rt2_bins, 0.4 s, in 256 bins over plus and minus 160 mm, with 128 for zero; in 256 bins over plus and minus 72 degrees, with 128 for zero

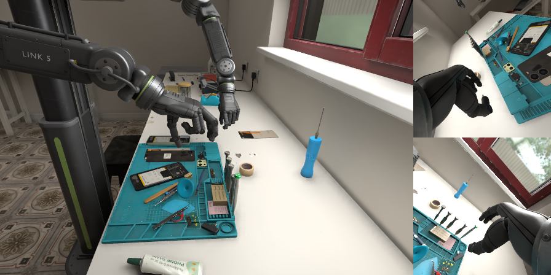R 330 -377 958, 26 0 -97, 97 0 26, 55, tips 13 5 105, 20 70 105, 5 74 105, -8 34 56, -18 32 51. L 434 -70 846, -6 0 -100, -13 99 1, 14, tips 14 -21 91, 14 -59 92, 5 -37 63, -8 -33 55, -18 -33 50. Base. Camera 324 -808 1180, 6 89 -45, 100 -6 2

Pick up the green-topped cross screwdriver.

0 128 128 128 128 128 128 163 128 135 128 128 123 128 128 122 128 128 128 128 128 128 128 128 128 128 128 128 128 210 128 128 128 128 128 128 128 128 128 128 128 128 128 128 128 128 128 128
